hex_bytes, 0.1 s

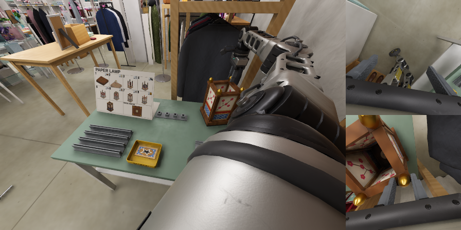R 339 319 623, 0 100 0, 12 0 99, 33. L -410 242 -259, 0 100 0, -20 0 98, 110. Base. Head -50 45. Camera 574, 0 71 71, 100 0 0

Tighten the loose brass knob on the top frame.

7FE7FB7FC7FF7FE7B6FCE800800800800800800000800800800800800
